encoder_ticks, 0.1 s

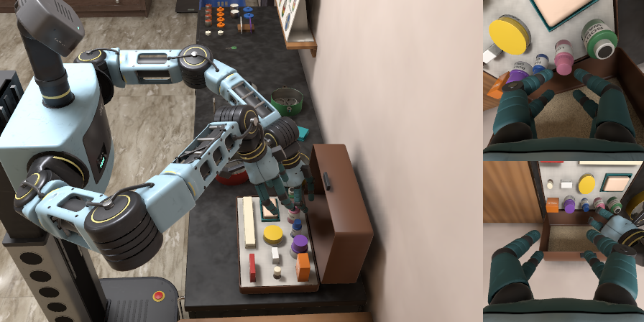R joints 122 43 -107 106 91 -77 -28, 534 -157 290, 43 0 -90, -1 100 0, 66, tips 19 -41 131, 19 41 131, -19 41 131, -19 -41 132. L joints 95 4 -110 57 -83 58 115, 620 -26 112, 29 -17 -94, 50 87 -1, 29, tips 19 23 131, 19 -23 131, -19 -23 131, -19 23 131. Torso joints 711. Base. Camera 416 -837 1013, 4 74 -68, 100 -5 0
3440,2541,828,3259,3088,1175,1726,66,19,-41,131,19,41,131,-19,41,131,-19,-41,132,3127,2089,794,2701,1105,2703,3352,29,19,23,131,19,-23,131,-19,-23,131,-19,23,131,711,0,0,2048

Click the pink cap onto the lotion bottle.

3440,2541,828,3260,3088,1175,1726,66,19,-42,131,19,41,132,-19,41,131,-19,-42,131,3134,2090,792,2709,1105,2710,3357,23,18,18,131,19,-19,131,-19,-18,131,-19,18,131,711,0,0,2048
